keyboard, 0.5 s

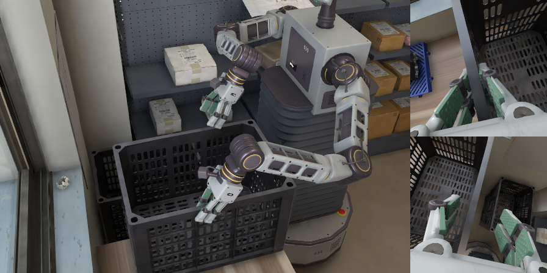R 25 872 1158, -48 87 -14, -28 0 96, 75. L 1 940 793, -47 87 -15, -29 0 96, 13. Camera 1220, 0 64 77, 100 0 0

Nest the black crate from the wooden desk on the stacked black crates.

R> a6 f26 s7 L> w2 x13
